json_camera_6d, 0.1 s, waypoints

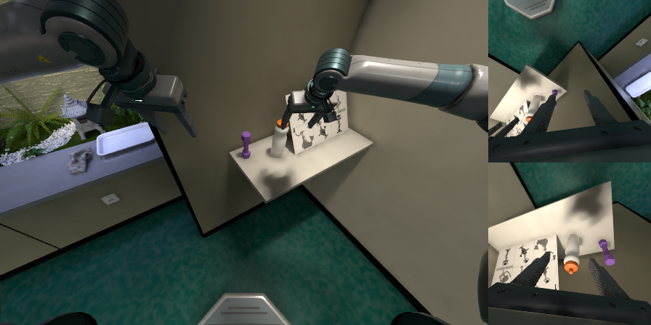R 197 -140 656, -2 28 96, -100 5 -4, 92. L -169 -85 459, 6 31 95, -99 -11 10, 69. Base. Head 0 47. Camera 1506, 0 -68 -73
{"right": {"position": [0.197, -0.140, 0.656], "rotation": [0.057, 0.960, -0.274, -0.998, 0.049, -0.036], "gripper": 0.092}, "left": {"position": [-0.169, -0.085, 0.459], "rotation": [-0.140, 0.944, -0.299, -0.988, -0.114, 0.104], "gripper": 0.069}, "base": [0.000, 0.000, 0.000], "head": [0.000, 0.820]}

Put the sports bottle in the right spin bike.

{"right": {"position": [0.175, -0.173, 0.743], "rotation": [0.084, 0.966, -0.244, -0.995, 0.070, -0.065], "gripper": 0.092}, "left": {"position": [-0.170, -0.085, 0.459], "rotation": [-0.149, 0.942, -0.300, -0.987, -0.122, 0.108], "gripper": 0.069}, "base": [0.000, 0.000, 0.000], "head": [-0.001, 0.820]}
